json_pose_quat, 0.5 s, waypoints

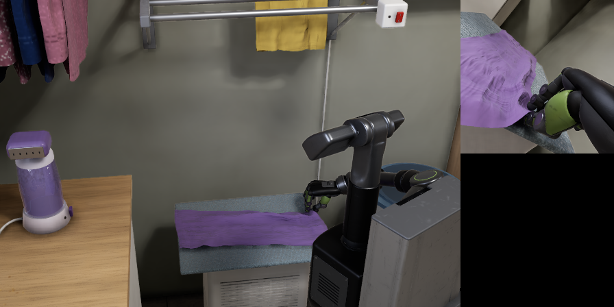R 512 -322 45, 27 30 -91, 61 68 41, 0, tips 17 34 113, 25 52 110, 6 49 114, -12 46 64, -26 44 58. Camera -578 814 1149, 70 -52 -50, -60 -80 -1
{"arm": {"position": [0.512, -0.322, 0.045], "rotation": [0.076, 0.350, 0.913, 0.193], "gripper": 0.000, "thumb": [0.017, 0.034, 0.113], "index": [0.025, 0.052, 0.110], "middle": [0.006, 0.049, 0.114], "ring": [-0.012, 0.046, 0.064], "little": [-0.026, 0.044, 0.058]}}

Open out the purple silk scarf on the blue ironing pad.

{"arm": {"position": [0.510, -0.334, 0.048], "thumb": [0.023, 0.072, 0.091], "index": [0.020, 0.036, 0.101], "middle": [0.003, 0.032, 0.102], "ring": [-0.012, 0.046, 0.059], "little": [-0.025, 0.044, 0.054]}}
